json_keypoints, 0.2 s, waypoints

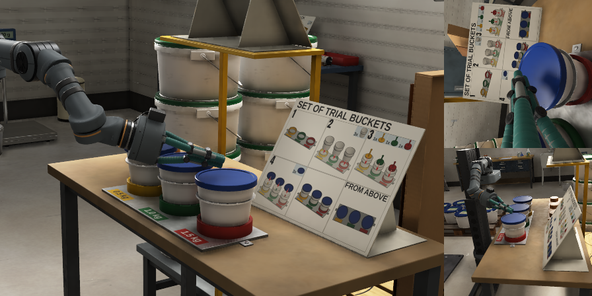R 449 -767 172, 85 -44 -28, -53 -71 -47, 2. Base. Camera -442 -2096 606, 54 80 -25, 83 -56 2
{"arm": {"points": [346.5, -713.2, 205.7, 454.4, -758.8, 177.2, 442.9, -774.4, 166.9]}, "base": [0.0, 0.0, 0.000]}

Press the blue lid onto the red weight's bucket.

{"arm": {"points": [358.5, -719.9, 206.0, 464.2, -765.6, 170.6, 452.2, -780.4, 160.7]}, "base": [0.0, 0.1, 0.000]}
